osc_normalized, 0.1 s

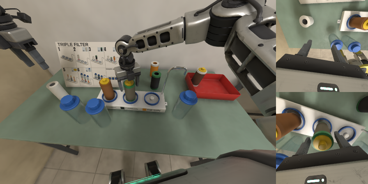R 474 -45 141, 0 0 -100, 22 -97 0, 80. L 518 308 292, 0 0 -100, -46 -89 0, 66. Base. Head -12 48. Camera 117 -16 489, 66 -14 -74, -21 -98 0

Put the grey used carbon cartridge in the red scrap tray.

[0.000, 0.000, 0.000, 0.000, 0.000, 0.000, 0.28, 0.000, 0.000, 0.000, 0.000, 0.000, 0.000, -0.21, 0.000, 0.000, 0.000, 0.000, 0.000]
